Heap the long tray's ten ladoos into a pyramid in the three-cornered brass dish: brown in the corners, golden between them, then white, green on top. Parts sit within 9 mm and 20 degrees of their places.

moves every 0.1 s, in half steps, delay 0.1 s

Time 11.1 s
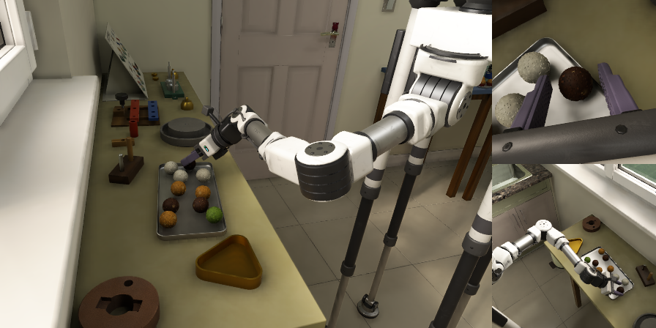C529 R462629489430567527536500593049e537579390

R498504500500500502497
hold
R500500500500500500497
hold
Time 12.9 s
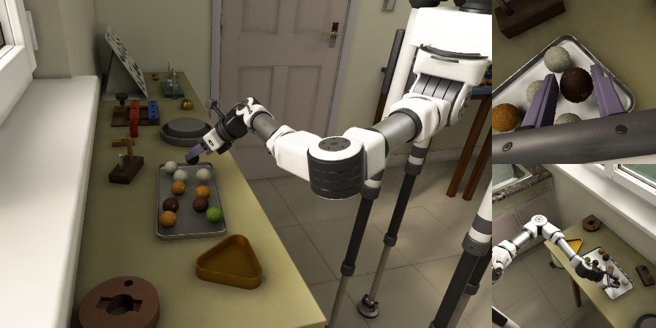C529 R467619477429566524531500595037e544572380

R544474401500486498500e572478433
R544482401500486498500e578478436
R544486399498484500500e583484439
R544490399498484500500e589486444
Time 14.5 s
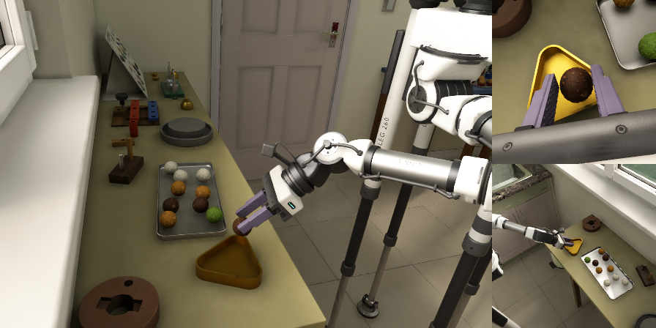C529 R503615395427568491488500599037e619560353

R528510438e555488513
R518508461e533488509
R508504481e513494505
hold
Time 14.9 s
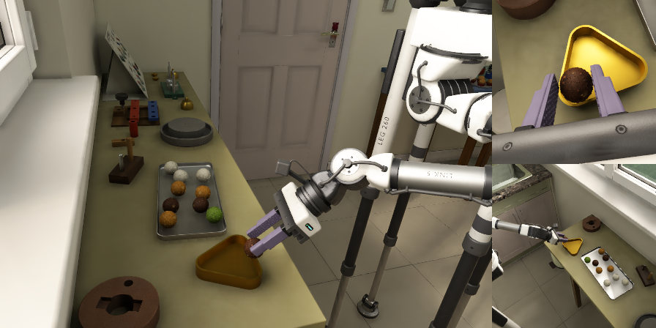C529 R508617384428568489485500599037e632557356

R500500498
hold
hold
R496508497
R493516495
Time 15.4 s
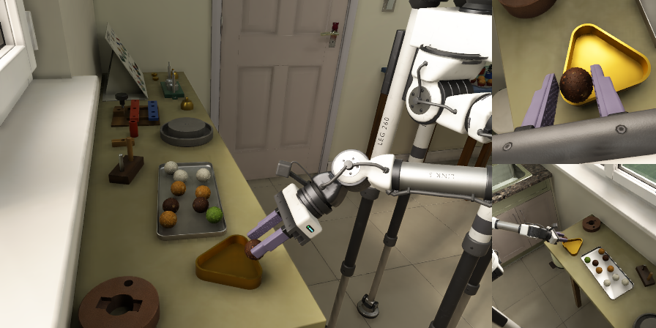C529 R508617383428568489485500599037e632558356

R491528494
R493538496
R496540497e492530500
R498534500
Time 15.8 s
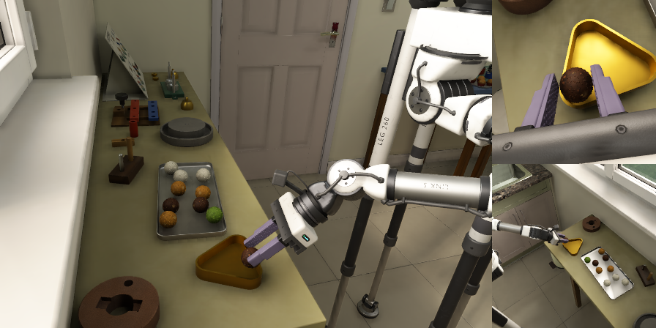C529 R506623382428568489485500599037e631562356

R500524500
R500516500500500500507
R500508500
hold
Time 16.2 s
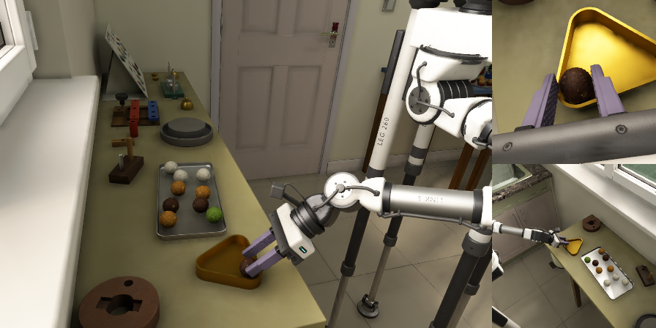C529 R506629382428568489485500599037e630567356

R500500500
hold
hold
R497484504
R493468513
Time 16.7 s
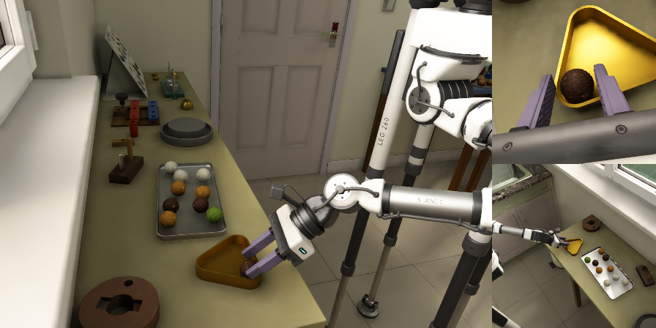C529 R506629382428568489485500599044e630566356

R480458537500510500500e469466492
R465456562500520500511e450454486
R456464579500530500500
R454476587500536500500
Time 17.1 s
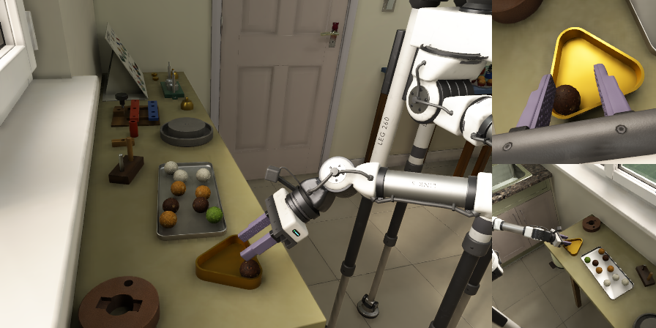C529 R501620391427568496494500600044e621559354

R455486585500540500500e430464492
R457494581500540502500e423460499
R458500577500540502500
R460502578502540500500
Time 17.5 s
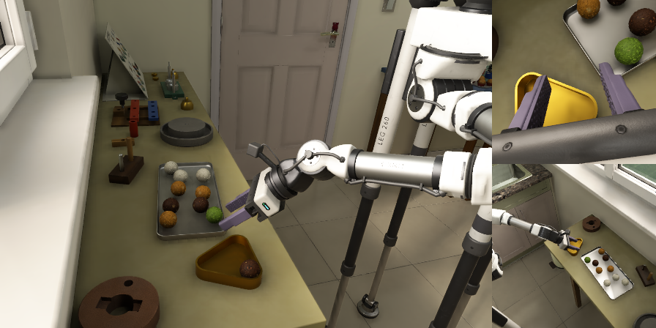C529 R493618407428568513519500598055e609553353

R458506579502538500500
R457510583500538500500e404458520
R457516583500536500500e399460527
R459516575500530502500e406468530
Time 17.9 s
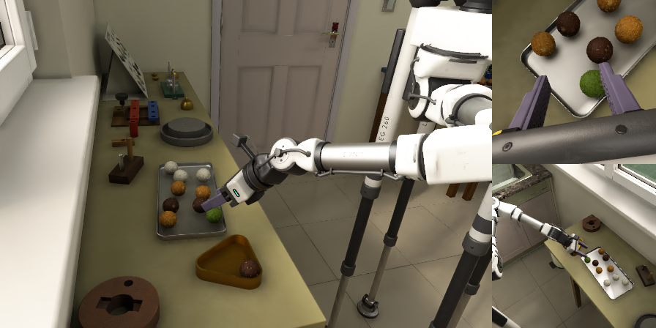C529 R484619424435568533545500589055e591545355

R470514557500518502500
R482512537500510500500
R492506519
hold
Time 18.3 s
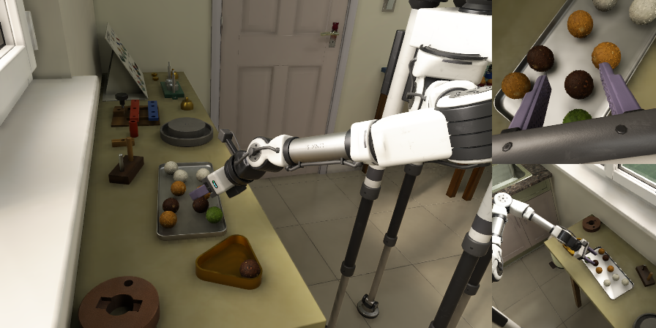C529 R477622437440568543559500581055e575542360

hold
hold
R496510497500500500497
R495520497500500500496
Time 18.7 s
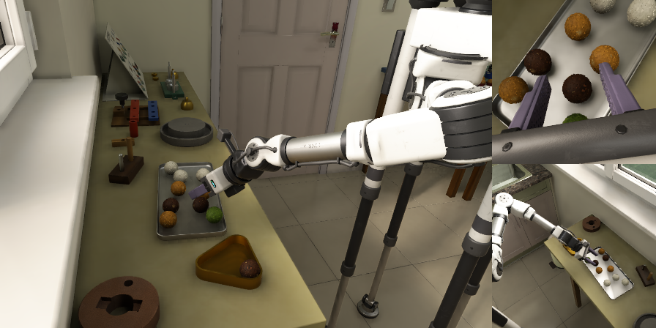C529 R477623437440568543559500581055e575543360

R496528497
R498530500500500500497
R498526500
R498516500500500500497
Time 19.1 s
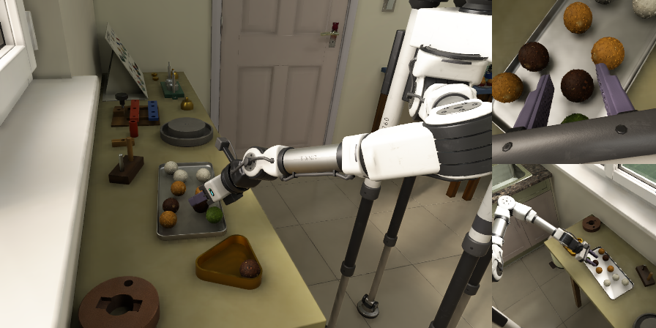C529 R476629437440567543559500581048e574549360

R500508500
R502504500500500500497
hold
R500500500500500500497
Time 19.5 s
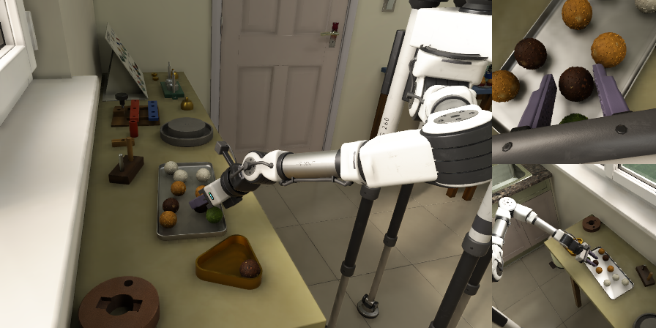C529 R477630437440568543559500581042e575550359

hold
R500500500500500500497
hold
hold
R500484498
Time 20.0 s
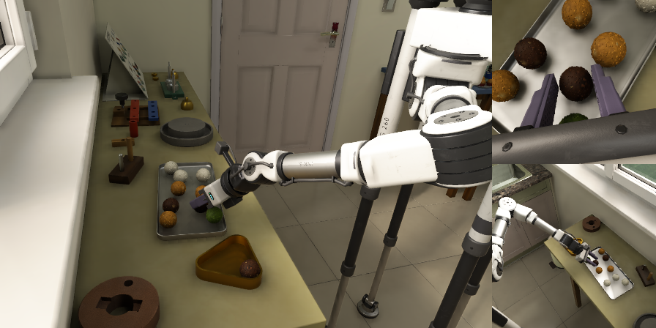C529 R477630437440568543559500581038e574550359

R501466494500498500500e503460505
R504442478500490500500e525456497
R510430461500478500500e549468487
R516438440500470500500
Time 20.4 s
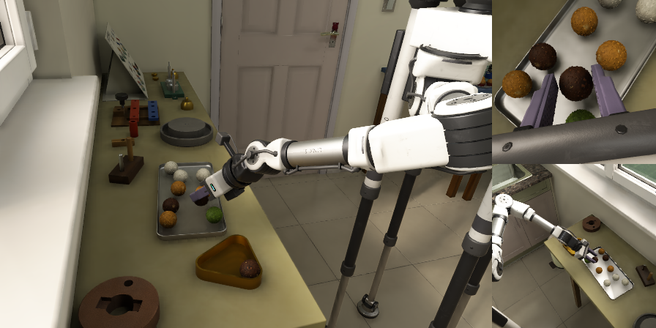C529 R477621434438568541555500584039e577544359

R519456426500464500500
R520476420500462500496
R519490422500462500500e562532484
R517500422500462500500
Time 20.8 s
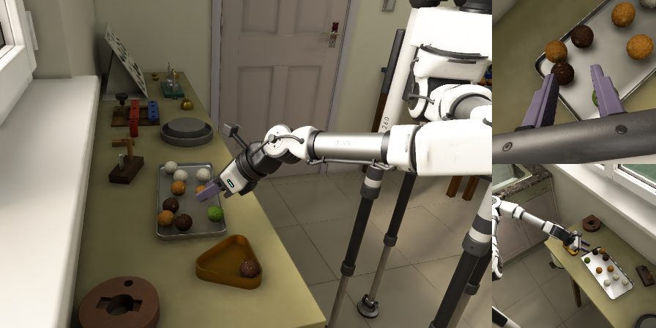C529 R481613419430568523532500595037e591545355

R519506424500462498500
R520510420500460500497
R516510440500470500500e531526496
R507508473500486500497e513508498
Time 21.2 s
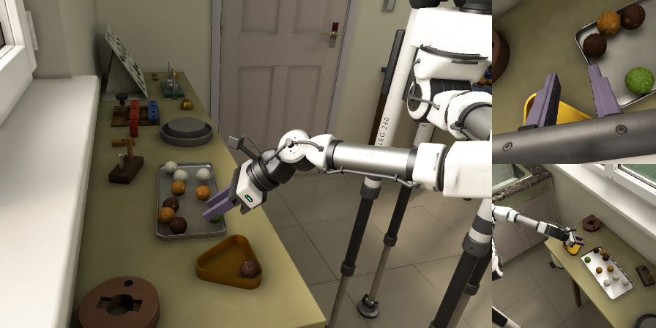C529 R485615401426568503503499600032e603554353

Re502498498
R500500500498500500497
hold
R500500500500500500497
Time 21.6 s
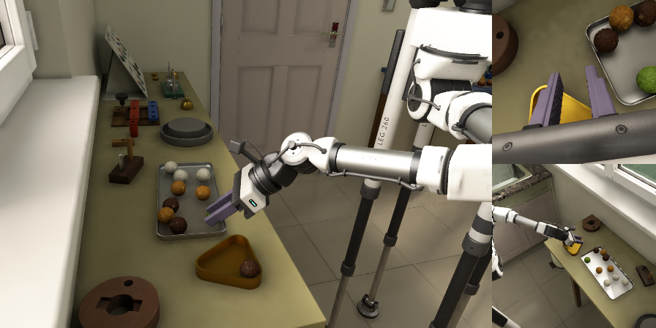C529 R485615401427568501502500600026e603554353

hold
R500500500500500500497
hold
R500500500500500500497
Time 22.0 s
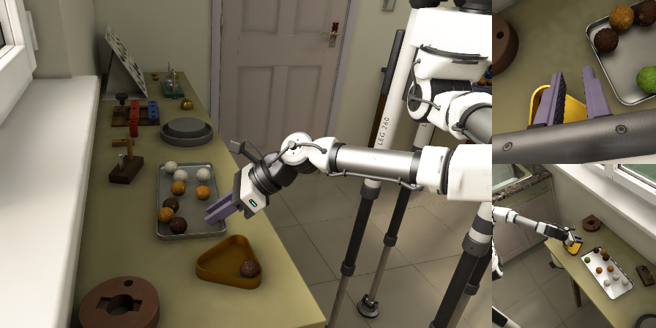C529 R485615401427568501501500600020e603554353

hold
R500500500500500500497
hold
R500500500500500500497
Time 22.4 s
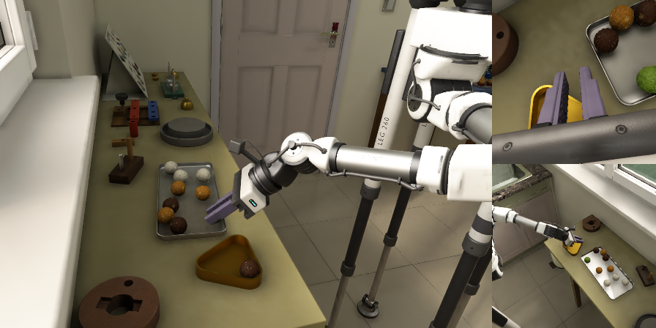C529 R485615401427568501501500600014e603554353

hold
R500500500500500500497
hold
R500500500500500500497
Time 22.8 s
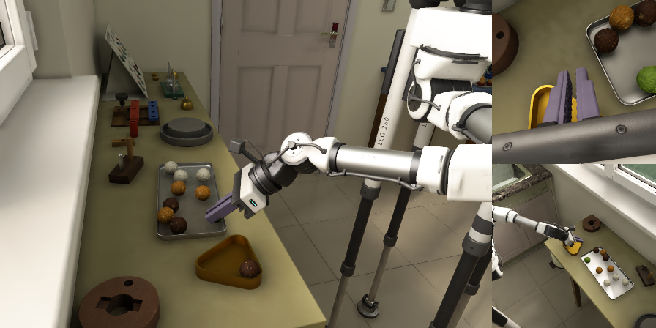C529 R485615401427568501501500600007e603554353

hold
hold
R491502506496506489540
R483502513490512480540
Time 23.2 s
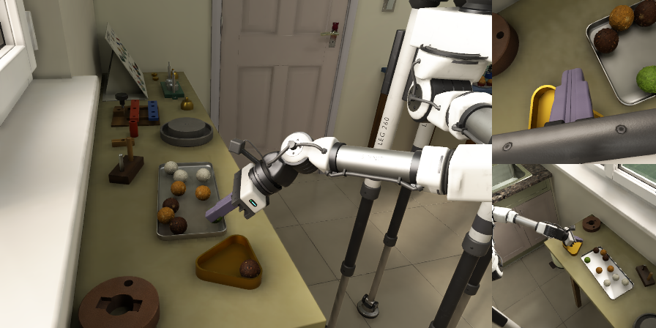C529 R485615401429570501503501600000e601552353

R478500516487516473540
R480502517485516471540
R481500515486516469540
R481502515484518468537
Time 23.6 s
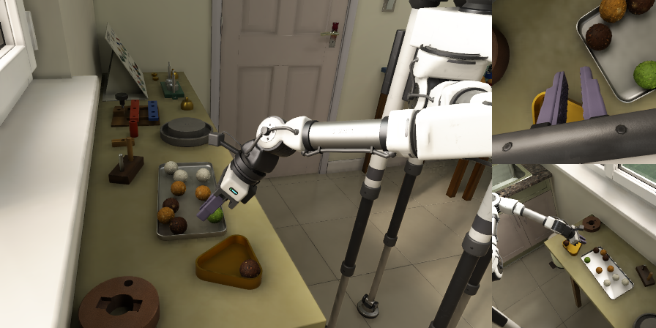C529 R481616404442581501514508599023e590540356

R483502513484518468500
R485504513486518469500e433490528
R486504511486518469500e437514522
R485506513486518469500e436512526
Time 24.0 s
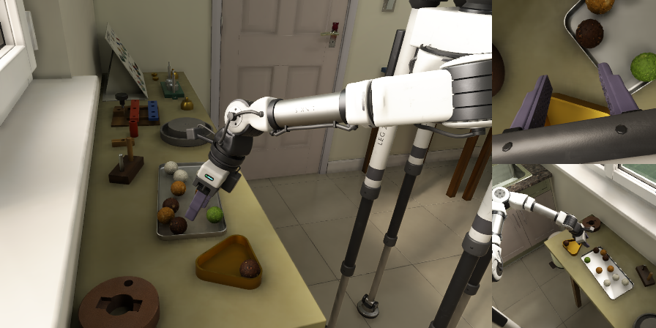C529 R477616407464593497531515594052e572533364

R485506513486516469500e432504534
R486504511484516468500
R487506512484518468500
R487506512486518469500
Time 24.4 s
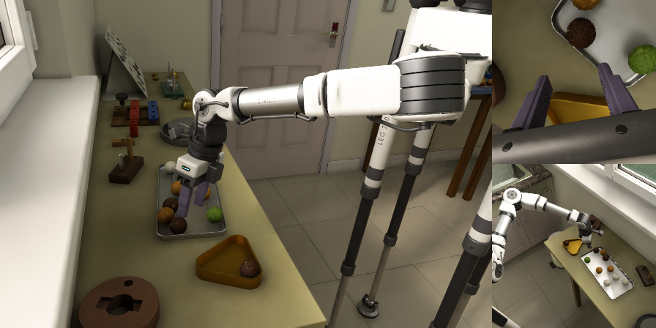C529 R474617409486598489546516587052e558533372

R487506512486516469500
R486508509484516468500
R486508511484518468500
R487510512483518470500
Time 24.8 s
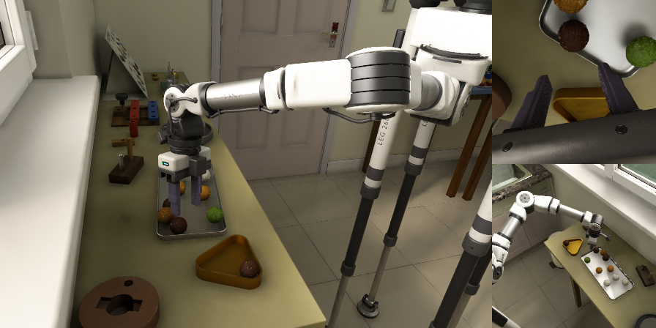C529 R472619411504598481558513580052e548535380

R487510512485518471500
R488512510486516469500
R486514511484516468500
R486516511483518470500e448524575
